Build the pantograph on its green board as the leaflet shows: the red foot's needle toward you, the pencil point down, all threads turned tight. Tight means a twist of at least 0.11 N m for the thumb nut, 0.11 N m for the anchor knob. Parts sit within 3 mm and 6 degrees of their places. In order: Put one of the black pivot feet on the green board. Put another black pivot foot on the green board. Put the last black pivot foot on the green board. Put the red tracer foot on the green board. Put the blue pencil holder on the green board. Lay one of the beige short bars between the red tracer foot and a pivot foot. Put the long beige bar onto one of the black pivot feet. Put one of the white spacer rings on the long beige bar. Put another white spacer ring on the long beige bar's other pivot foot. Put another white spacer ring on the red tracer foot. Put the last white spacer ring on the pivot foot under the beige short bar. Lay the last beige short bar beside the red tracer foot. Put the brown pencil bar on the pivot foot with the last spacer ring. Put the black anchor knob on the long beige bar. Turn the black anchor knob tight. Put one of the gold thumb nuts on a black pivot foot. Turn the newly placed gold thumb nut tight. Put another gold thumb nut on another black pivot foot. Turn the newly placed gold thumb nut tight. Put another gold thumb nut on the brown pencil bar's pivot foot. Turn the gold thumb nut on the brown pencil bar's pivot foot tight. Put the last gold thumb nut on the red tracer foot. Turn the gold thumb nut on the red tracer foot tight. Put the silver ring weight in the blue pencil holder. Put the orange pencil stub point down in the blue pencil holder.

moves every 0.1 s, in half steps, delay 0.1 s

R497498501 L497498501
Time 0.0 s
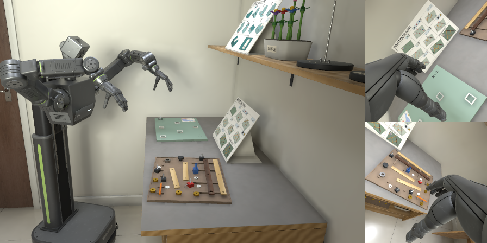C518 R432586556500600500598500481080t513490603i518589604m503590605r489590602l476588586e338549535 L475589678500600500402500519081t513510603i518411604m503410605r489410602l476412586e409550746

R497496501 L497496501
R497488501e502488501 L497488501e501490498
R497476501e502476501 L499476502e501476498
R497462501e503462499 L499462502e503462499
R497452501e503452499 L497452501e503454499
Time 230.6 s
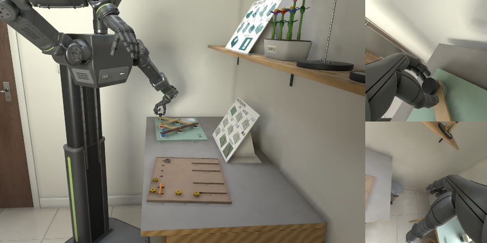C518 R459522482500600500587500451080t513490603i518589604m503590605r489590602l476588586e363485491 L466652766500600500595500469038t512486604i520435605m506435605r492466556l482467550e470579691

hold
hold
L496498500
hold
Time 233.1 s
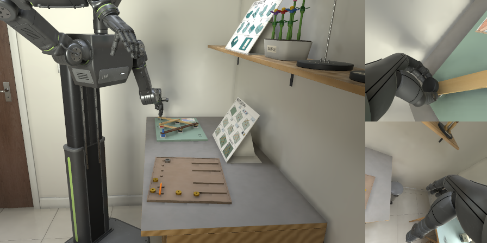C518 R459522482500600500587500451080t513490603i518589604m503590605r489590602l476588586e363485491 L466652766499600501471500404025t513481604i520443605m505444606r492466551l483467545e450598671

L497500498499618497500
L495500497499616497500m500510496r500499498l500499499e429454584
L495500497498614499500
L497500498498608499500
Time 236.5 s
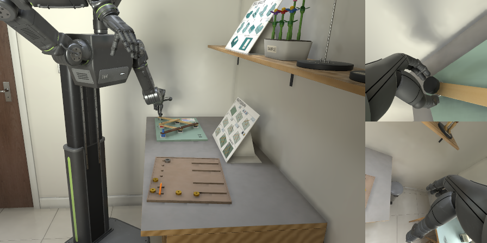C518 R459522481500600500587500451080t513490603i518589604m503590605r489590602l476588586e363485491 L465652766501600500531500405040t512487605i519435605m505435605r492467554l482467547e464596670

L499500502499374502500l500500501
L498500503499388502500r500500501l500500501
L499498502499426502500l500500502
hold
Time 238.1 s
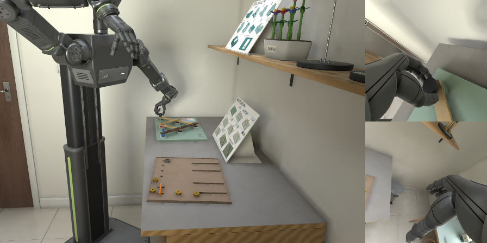C518 R459522482500600500587500451080t513490603i518589604m503590605r489590602l476588586e363485491 L466652766500600500595500468028t513484605i520443605m505444606r492467555l482467550e470580689

L500500500502558501500t501487498i499504499m500505498r500500497l501500498
L500500500502586501500t501485497i499505499m500506497
L498498499502604501500t501485496i499506498m500507497l501500498
L497500501502614501500r500500498l500500498
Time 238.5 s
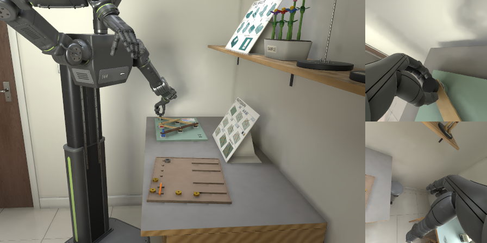C518 R459522482500600500587500451080t513490603i518589604m503590605r489590602l476588586e363485491 L466652766500600500581500442025t513481605i520443605m505444605r492467553l482467549e472586680

L497500501503616499500t500487497i499507498r500500498
L497500501503618499500m500508497r500500498l500500498
L497500501501618498500
L498500499501618498500r500500498l501499498
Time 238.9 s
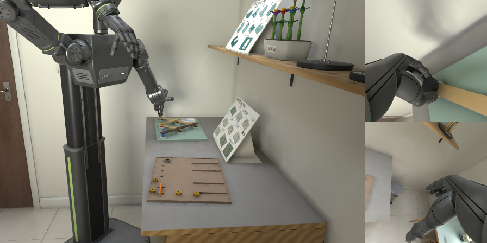C518 R459522482500600500587500451080t513490603i518589604m503590605r489590602l476588586e363485491 L466652766500600500524500403025t514480604i520442605m505444605r492467551l482467546e465595670

L498500499501616498500
L498500499499616497500e388490552
L497498498499616497500t500487497r499499498l500500498
L497498498499618497500
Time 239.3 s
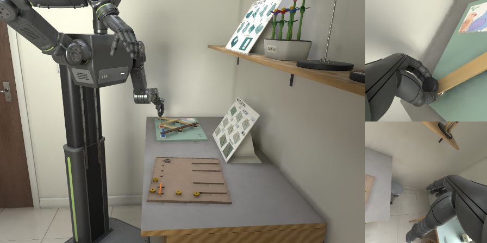C518 R459522482500600500587500451080t513490603i518589604m503590605r489590602l476588586e363485491 L466652766499600501454500411025t513480604i520442605m505443605r492467549l483466545e444598674

L498498496498616499500e461434598
L497500498498608499500t500488497r500499499l500499500
L497500498498594499500
L497500498498564499500
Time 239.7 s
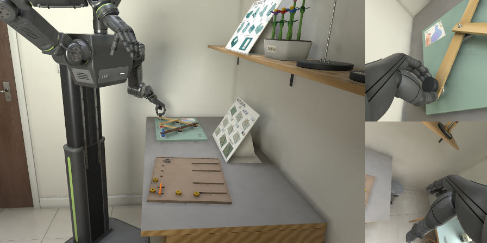C518 R459522482500600500587500451080t513490603i518589604m503590605r489590602l476588586e363485491 L466652766500600501407500462025t513480604i520442605m505443605r492466548l482466543e435588690

L498500496
hold
hold
hold
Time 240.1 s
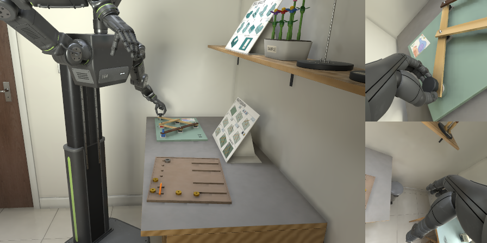C518 R459522482500600500587500451080t513490603i518589604m503590605r489590602l476588586e363485490 L466652766500600500401500489025t513480604i520442605m505443605r492465547l482465543e437578700

Lt500493498i500504499m500505498r500499500
L497498498500494500500t500499500i500501500m500501500r500500499
L497496498500468500500t500501500i500499500m500499500r500501500
L498494496498434499500t500502500i500498500m500499500r500501500
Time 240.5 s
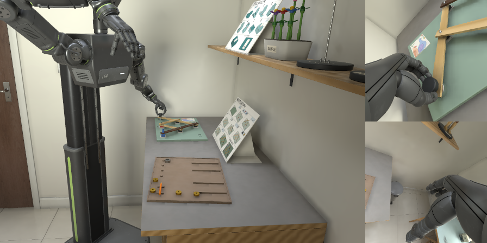C518 R459522482500600500587500451080t513490603i518589604m503590605r489590602l476588586e363485491 L466652766500600501401500487027t513481604i520441605m506442606r492465547l482465543e436581697

L496496495498400499500t500502500i499498500m500498500e489594389
L498496496501380498500t500503500i499498500m500498500
L497498498501368498500t500504500i500496500m500494499r500500503l500501502e550570392
L500498500503366499500i500496500m500494499r500501503l500501503
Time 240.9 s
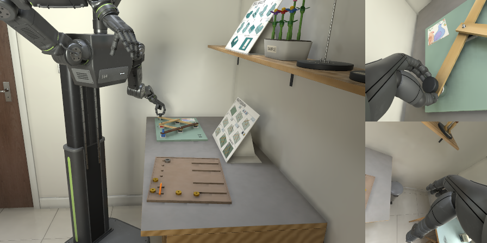C518 R459522482500600500587500451080t513490603i518589604m503590605r489590602l476588586e363485491 L466652766500600499420500441032t513483604i520438605m506439606r492466547l482465543e435593683

L500500500502364501500m500496499r500500505
L502500501502364501500i500499500m500499500r500500504l501502503
L502500501502364501500m500501500r500500503
L500498500501364503500l500501502
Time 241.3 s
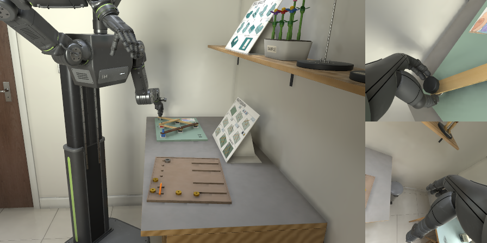C518 R459522481500600500587500451080t513490603i518589604m503590605r489590602l476588586e363485491 L466652766501600500490500401039t513486604i520435605m506434605r492466552l482467547e452599670

L500498500501364503500r500500502
L502498501499366502500l500500501
L501500503499374502500
L498500503499388502500l500500501
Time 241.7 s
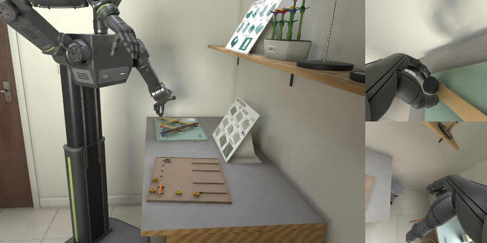C518 R459522481500600500587500451080t513490603i518589604m503590605r489590602l476588586e363485491 L466652765501600500567500426039t513486604i520435605m506435605r492466555l482468549e472590675

L499498502498426503500l500499501
hold
hold
hold
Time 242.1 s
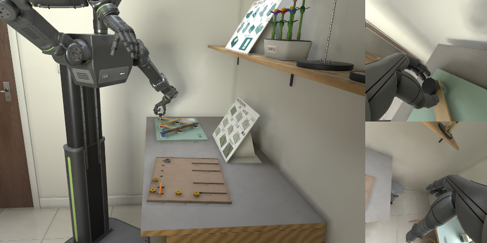C518 R459521482500600500587500451080t513490603i518589604m503590605r489590602l476588586e363485491 L466652766500600500595500468039t513486604i520435605m506435605r492466555l482467550e470579690

hold
hold
hold
Lt500495500i500505500m500505500
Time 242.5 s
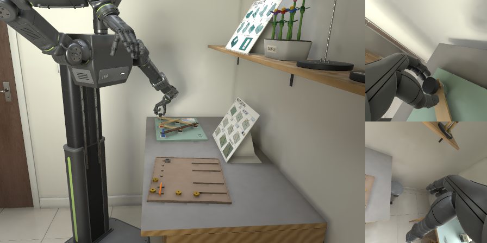C518 R459522482500600500587500451080t513490603i518589604m503590605r489590602l476588586e363485491 L466652766500600500595500469039t513486604i520435605m506435605r492466555l482467550e470579691

hold
Li500505500
Lt500497500i500505500m500504500
Lt500502500i500505500m500504500
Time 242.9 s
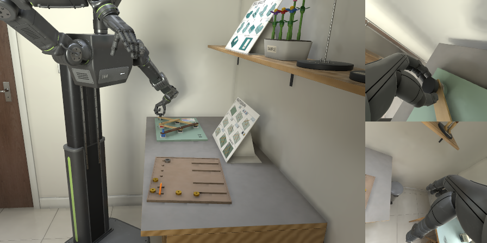C518 R459522482500600500587500451080t513490603i518589604m503590605r489590602l476588586e363485491 L466652766500600500595500468030t513482604i520440605m506440605r492466555l482467550e470579691

L497498501500502500500t500502500i500505500m500504500
Li500500499m500502500
L498498499500506500500t500494499i500503499
L498500499500530500500t501487498i499506499m500504499r500500498l500500498
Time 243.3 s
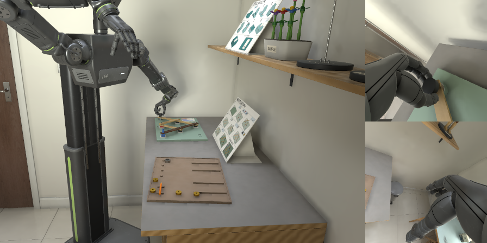C518 R459522482500600500587500451080t513490603i518589604m503590605r489590602l476588586e363485491 L466652766500600500595500468029t513484604i520443606m506443605r492466555l482467550e470579690

L498500499502558501500t501483497i499508499m499506498l501500498
L498500499502586501500t501485497i499507498r500500497
L498500499503604499500t501485497i499508498m500506498l501500498
L498500499501614498500i499509498r500500498
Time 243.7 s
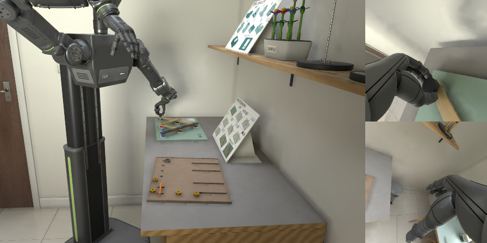C518 R459522482500600500587500451080t513490603i518589604m503590605r489590602l476588586e363485491 L466652766500600500581500442025t513481604i520443606m505444605r492466553l483467548e472586681

L497500498502618501500t500486497r500500498l500500498
L496502500502618501500i499510497m500507497r500500498l500500498
L496502500503618499500
L497500498501618498500r500500498l500500498
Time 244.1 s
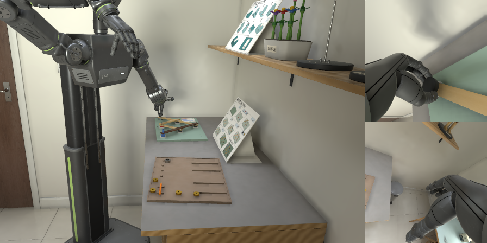C518 R459522482500600500587500451080t513490603i518589604m503590605r489590602l476588586e363485491 L466652766500600500524500403025t513480604i520443606m505443605r492467551l483467546e466595670

L497500498501618498500
L496500500499618497500e385492553
L497500498499616497500r499499499l500499499
L497500498499616497500
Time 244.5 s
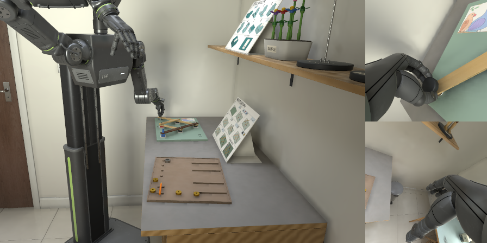C518 R459522482500600500587500451080t513490603i518589604m503590605r489590602l476588586e363485491 L466652766499600501454500411025t513480604i521443605m505443605r492467549l482467544e444598674

L497500498499616497500
L497500498498608499500
L496502500498596499500r500499499l500499499
L496502500500564500500
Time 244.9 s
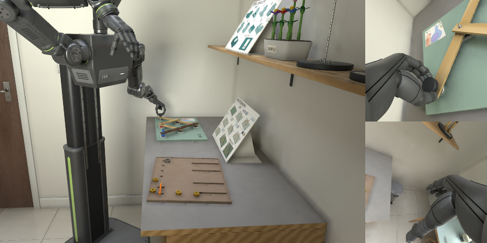C518 R459522482500600500587500451080t513490603i518589604m503590605r489590602l476588586e363485491 L466652766500600500408500462025t512480604i521443605m505443605r491466548l482466543e434588690

L497500498500532500500
hold
hold
hold
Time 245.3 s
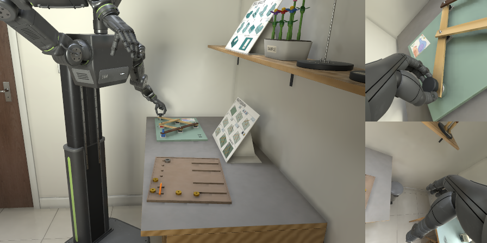C518 R459522482500600500587500451080t513490603i518589604m503590605r489590602l476588586e363485491 L466652766500600501401500489025t513480604i521443605m505443605r492465547l482465543e437578700

Lt500493499i499506499m500504499r500499500
L497500498498494499500t500499500i500501500m500501500r500499500
L497498498498468499500t500501500i500499500m500499500r500501500e488546453
L497496498500438500500t500502500i500499500m500499500r500501500
L495496497500404500500t500502500i500498500m500498500
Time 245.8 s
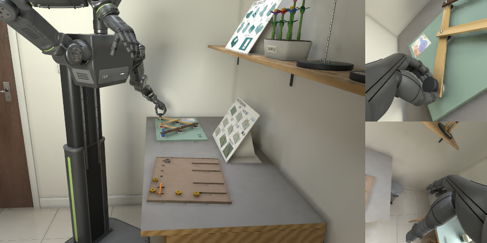C518 R459522482500600500587500451080t513490603i518589604m503590605r489590602l476588586e363485491 L466652766501600500402500479028t513481605i521441606m505441605r492465547l482465542e435585694

L498498496500382500500t500503500i500498500m500498500e515584385
L499498497501370498500t500504500i499495500m500495500r500500502l500500502
L498498499501366498500i499495500m500495500r500501503l500501502e586548407
L500498500502364501500i499497500r500499504l500502505
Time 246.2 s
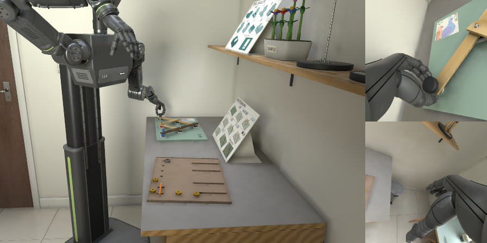C518 R459522482500600500587500451080t513490603i518589604m503590605r489590602l476588586e363485491 L466652766500600499432500427034t513484605i521438606m505438605r492465548l482465543e438595679

L500500500502364501500m500499500r500501505l500501503
L502500501501364503500
L502498501501364503500r500501504l500500501
L502498501501364503500r500500502l500500501
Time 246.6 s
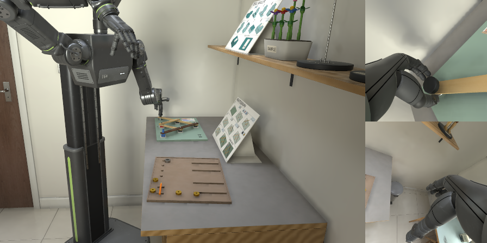C518 R459522481500600500587500451080t513490603i518589604m503590605r489590602l476588586e363485491 L466652766501600500519500402039t513486605i520435606m505435605r492466554l482467547e465595670

L499498502501364503500
L499500502501372503500l501501503
L498500503499386502500
L497498501499422502500
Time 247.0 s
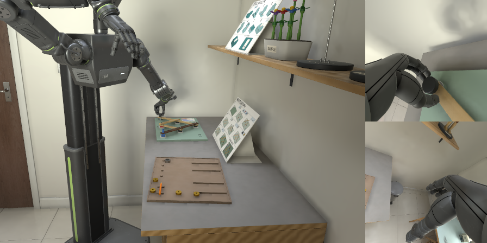C518 R459522481500600500587500451080t513490603i518589604m503590605r489590602l476588586e363485491 L466653766501600500579499439039t513486605i520435606m505435605r492466555l482467548e473586679

hold
hold
hold
hold
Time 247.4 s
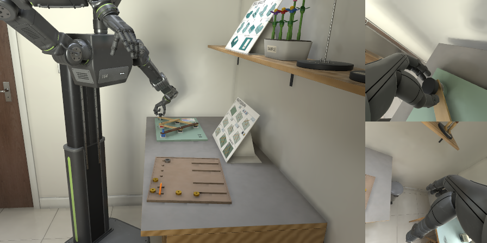C518 R459522482500600500587500451080t513490603i518589604m503590605r489590602l476588586e363485491 L466653766500600500595500469039t513486605i520435606m505435605r492466555l482468550e470579690

hold
hold
Lt500495500i500506500m500505500
hold
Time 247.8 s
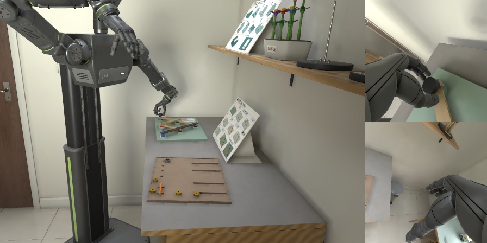C518 R459522482500600500587500451080t513490603i518589604m503590605r489590602l476588586e363485491 L466652766500600500595500468039t513486605i520435606m505435605r492466555l482468550e470579690

Lt500495500i500506500m500505500
Lt500496500i500507500m500505500
Lt500501500i500507500m500505500
L497498501500502500500i500502500m500505500
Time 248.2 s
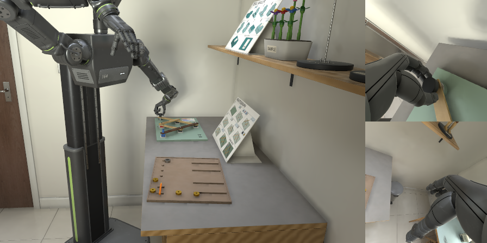C518 R459522482500600500587500451080t513490603i518589604m503590605r489590602l476588586e363485491 L466652766500600500595500468028t513482605i520441606m505441605r492466555l482468550e470579690

Lt500496499i499504499m500501499
L500500500500506500500t501488498i499506498m500502499r500500499l500499499
L500500500500530500500t501483496i499508498m500505498r500500497l501500498
L500500500502558501500t501482496i499509498m500506498l501500498
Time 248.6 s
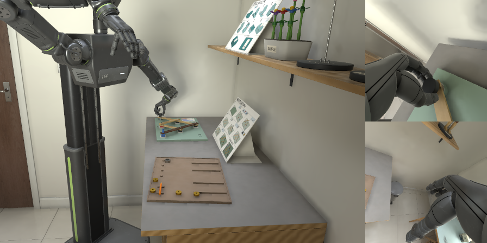C518 R459522482500600500587500451080t513490603i518589604m503590605r489590602l476588586e363485491 L466652766500600500594500466026t513482605i520443606m505443605r492466555l482467550e471580688

L498500499502586501500i499510497m499507497l501500498
L498498499502604501500t502484496r500500498l500500498
L498500499502614501500r500500498l500500498
L497500501502616501500r500500498l500500498
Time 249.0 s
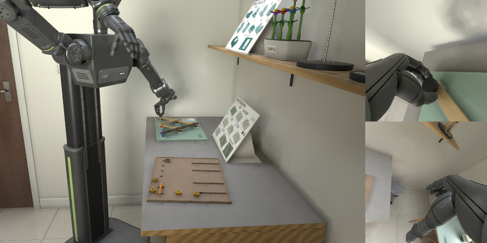C518 R459522482500600500587500451080t513490603i518589604m503590605r489590602l476588586e363485491 L466653766500600500564500423025t513480604i521443606m505443605r492466552l483467547e472590674

L496500500502616501500
L496500500501618498500m500507498r500500498l500500498
L496500500501618498500
L496500500501618498500
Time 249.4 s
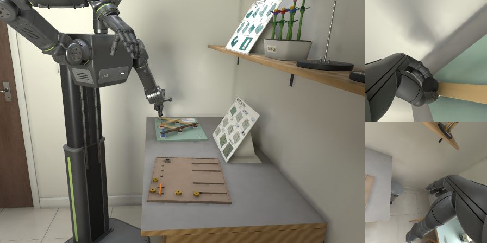C518 R459522482500600500587500451080t513490603i518589604m503590605r489590602l476588586e363485491 L466653766499600500507500400024t513480604i521443606m505443605r492467550l482467545e462596670

L497500498499618497500t500485496i498511497r500499499l500499499
L497500498499618497500e404474568
L497500498499618497500
L497500498499614497500r499499499l500499499
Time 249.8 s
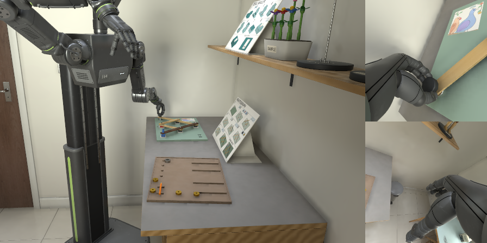C518 R459522482500600500587500451080t513490603i518589604m503590605r489590602l476588586e363485491 L466653766499600500432500427024t513480604i520443606m505443605r492466548l482466544e438594680

L496500500498604499500
L495500501498592499500
L496500500498566499500
Lr500499499l500499500
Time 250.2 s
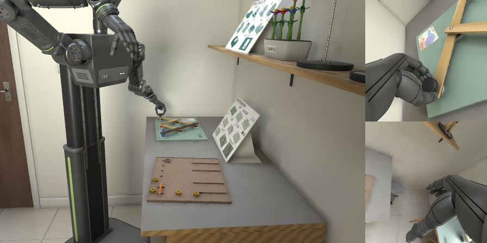C518 R459522481500600500587500451080t513490603i518589604m503590605r489590602l476588586e363485491 L466653766500600500403500474024t513480604i520443606m505443605r491465548l482466543e436584694

hold
hold
hold
L498498499500500500500
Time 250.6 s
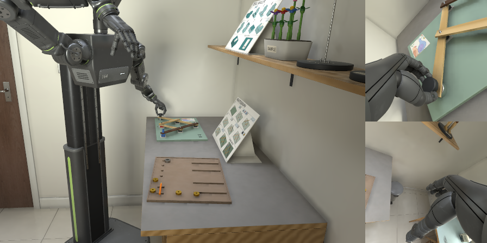C518 R459522482500600500587500451080t513490603i518589604m503590605r489590602l476588586e363485491 L466653766501600500401501489024t513480604i520443606m505443605r491464547l482465543e438577701

hold
hold
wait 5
Lt500488497i499510498m500506498
L497500498500496500500t500495499i499504499m500503499
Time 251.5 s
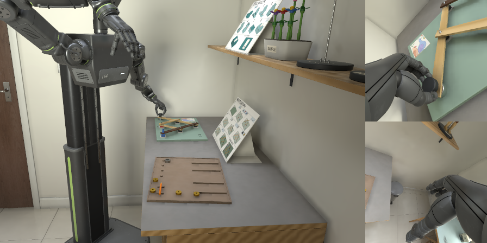C518 R459522482500600500587500451080t513490603i518589604m503590605r489590602l476588586e363485491 L466653766501600500401501489025t513480604i520443606m505443605r491464547l482465543e437577700

L496498500500472500500t500501500i500499500m500499500
L497496498500442500500t500501500m500499500
L497496498500408500500t500502500i500499500m500499500
L497496498501386498500t500503500i500499500m500498500e507588386
